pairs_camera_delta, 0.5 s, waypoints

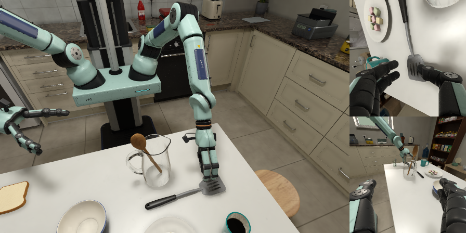R -461 47 678, 95 28 15, -9 67 -73, 152, tips 0 -92 177, 15 90 178, -15 90 178. L 125 220 723, 8 99 11, -14 -10 98, 44, tips 0 34 176, 15 -32 178, -15 -32 178. Camera 720, 2 -75 -66

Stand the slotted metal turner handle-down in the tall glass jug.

R: position x=+0 y=+0 z=+0 | L: position x=+7 y=+43 z=-15 grip=+1 thumb thumb_x=+0 thumb_y=+0 thumb_z=+0 index index_x=+0 index_y=+0 index_z=+0 middle middle_x=+0 middle_y=+0 middle_z=+0
